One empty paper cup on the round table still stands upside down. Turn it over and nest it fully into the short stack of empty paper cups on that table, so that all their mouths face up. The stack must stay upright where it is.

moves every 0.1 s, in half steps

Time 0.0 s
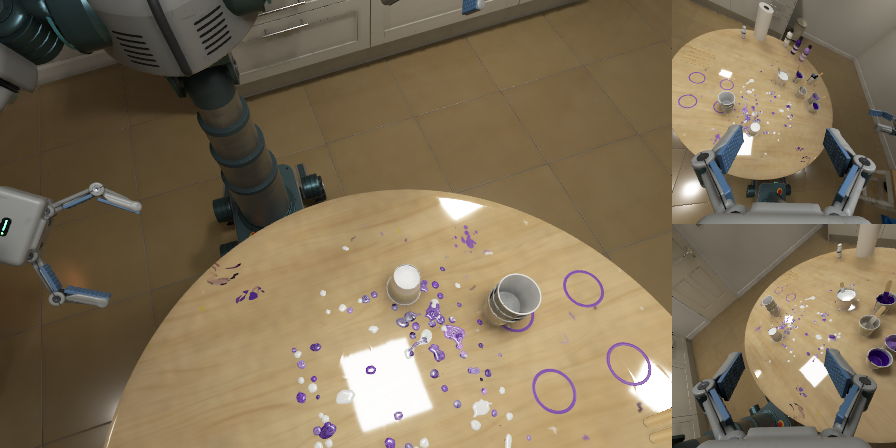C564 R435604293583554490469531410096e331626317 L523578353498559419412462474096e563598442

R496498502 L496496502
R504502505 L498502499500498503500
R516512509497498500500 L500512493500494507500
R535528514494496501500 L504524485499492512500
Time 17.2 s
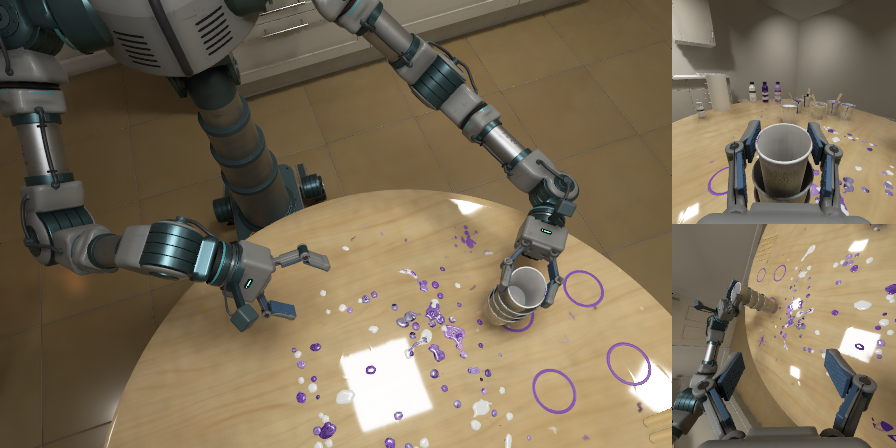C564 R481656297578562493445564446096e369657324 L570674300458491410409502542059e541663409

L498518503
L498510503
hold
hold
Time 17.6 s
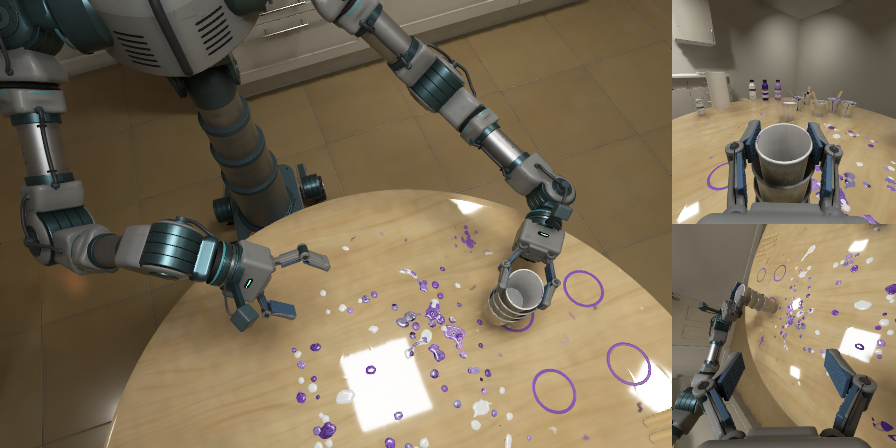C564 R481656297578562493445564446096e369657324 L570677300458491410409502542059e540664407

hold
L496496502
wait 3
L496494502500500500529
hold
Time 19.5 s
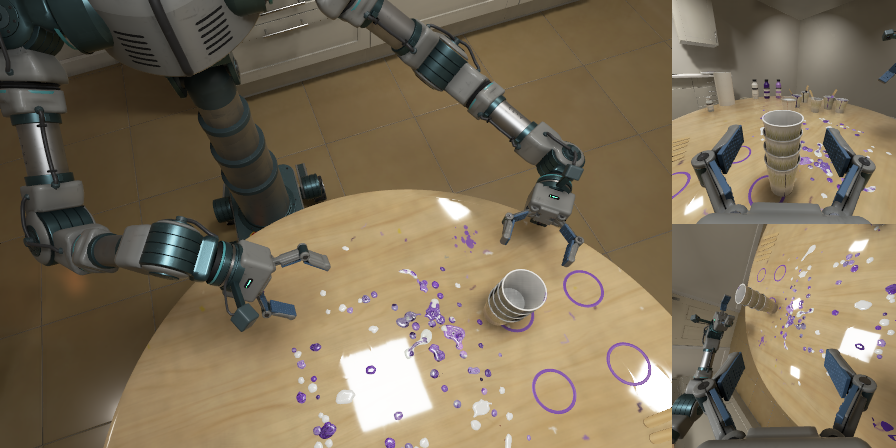C564 R481656297578562493445564446096e369657324 L578676318458492409409502542096e543662422

L508494526
L502496511
L498494503
hold
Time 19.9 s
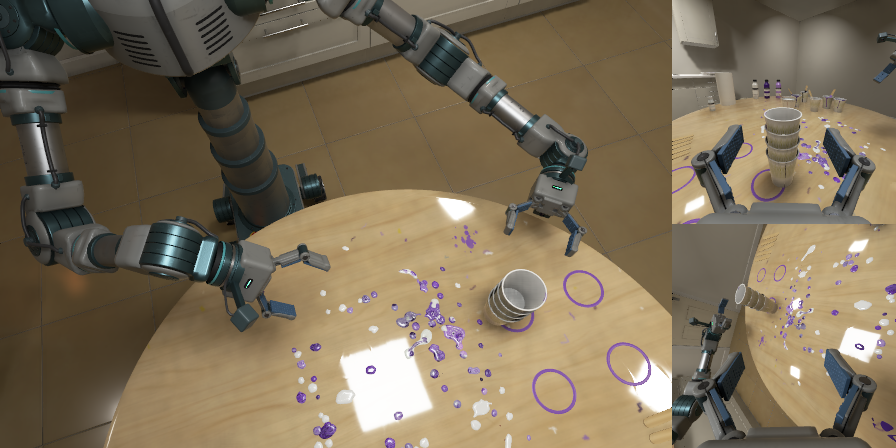C564 R481656297578562493445564446096e369657324 L580676322458491410409502542096e544662423

hold
hold
hold
hold
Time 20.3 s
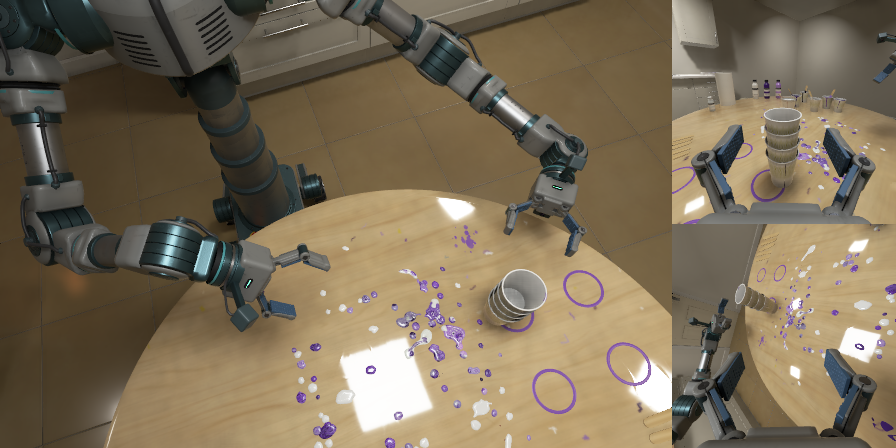C564 R481656297578562493445564446096e369657324 L580676322458491410409502542096e544662423

hold
hold
hold
hold
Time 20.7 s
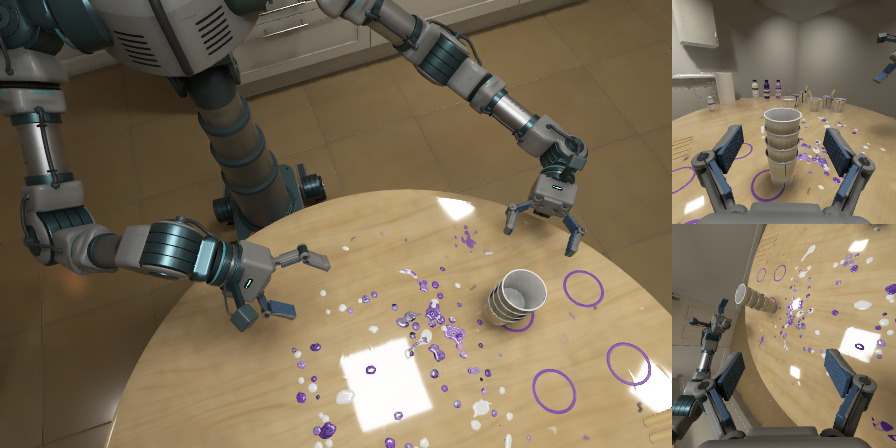C564 R481656297578562493445564446096e369657324 L580676322458491410409502542096e544662423

done
